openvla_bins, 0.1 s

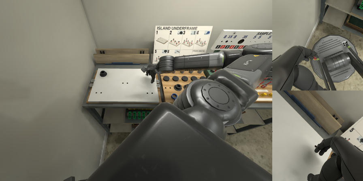R 96 -87 691, -4 58 81, -23 -80 56, 57, tips 15 11 124, 24 82 126, 6 83 125, -10 40 66, -22 39 60. L -183 449 448, 68 55 49, 56 3 -82, 96, tips 15 12 123, 21 -106 124, 4 -106 125, -13 -107 122, -28 -104 102. Base. Head -46 54. Camera 1416, 1 -58 -81

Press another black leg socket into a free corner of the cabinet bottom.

149 133 126 128 129 130 150 128 128 128 128 128 128 128 128 128 128 128 128 128 128 128 128 128 128 128 128 128 255 128 128 128 128 128 128 128 128 128 128 128 128 128 128 128 128 128 128 128 128
